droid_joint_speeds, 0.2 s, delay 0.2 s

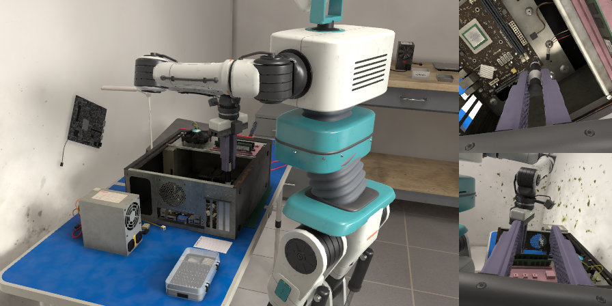R joints 73 57 -94 63 -2 96 -111, 448 -224 353, -23 97 1, 97 23 0, 42. L joints 88 24 -107 115 -100 74 91, 346 58 156, 0 -1 -100, -2 -100 1, 17. Torso joints 392. Base. Camera -555 1032 739, 63 -68 -38, -73 -68 1

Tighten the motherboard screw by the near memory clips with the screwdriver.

[0.00, 0.00, 0.00, 0.00, 0.00, 0.00, 0.00, 0.67, -0.03, -0.01, -0.02, -0.02, -0.04, -0.02, 0.00, 1.00, 0.000, 0.000, 0.000, 0.00]
